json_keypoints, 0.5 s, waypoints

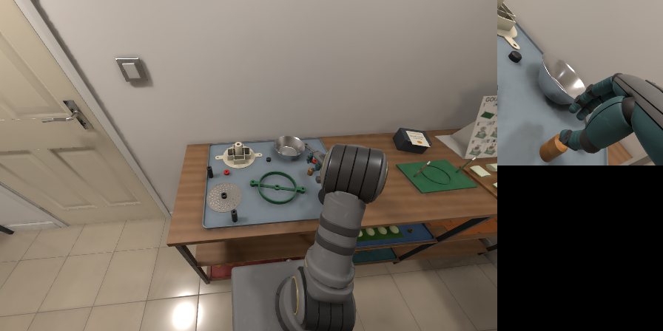R 530 -174 87, 37 6 -93, 92 13 37, 23, tips 13 20 104, 20 55 105, 5 55 105. Base. Head -6 47. Camera 19 150 662, 68 -7 -73, -10 -99 0
{"arm": {"points": [485.6, -181.5, 198.0, 510.2, -177.2, 78.7, 549.4, -171.7, 94.6], "thumb": [13.0, 19.7, 104.1], "index": [19.9, 54.6, 105.0], "middle": [5.2, 55.4, 104.9]}, "base": [0.0, 0.0, 0.000], "head": [-0.101, 0.820]}

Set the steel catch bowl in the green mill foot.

{"arm": {"points": [555.2, -156.2, 190.1, 591.4, -146.4, 74.2, 627.8, -136.9, 94.1], "thumb": [13.0, 21.8, 104.5], "index": [19.9, 56.7, 105.5], "middle": [5.3, 56.9, 105.3]}, "base": [0.0, 0.6, 0.000], "head": [-0.103, 0.820]}
